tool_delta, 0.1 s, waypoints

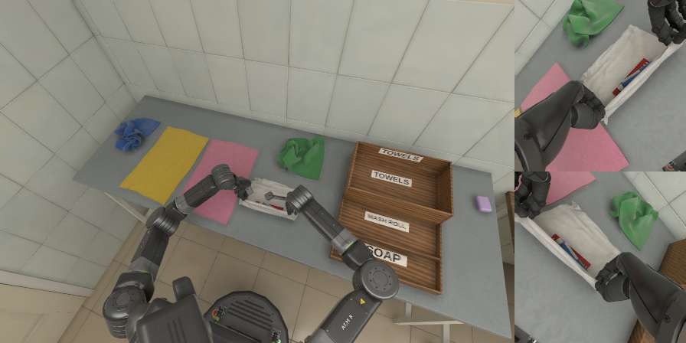R 60 945 395, -12 95 -29, 13 31 94, 0, tips 15 47 121, 18 59 126, 4 56 125, -12 51 122, -28 53 109. L -131 946 465, -12 95 -30, -52 -31 -79, 0, tips 16 -49 121, 17 -61 127, 4 -50 123, -12 -49 122, -28 -51 109. Base. Camera 1010, -6 84 54, 100 7 0

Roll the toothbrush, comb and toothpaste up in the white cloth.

R499502498502500500500t504523488i501480492m500491496r500501500l500500500 L499497498498500500500t504479488i503525490m501505498r500499500l500500500 B500501500
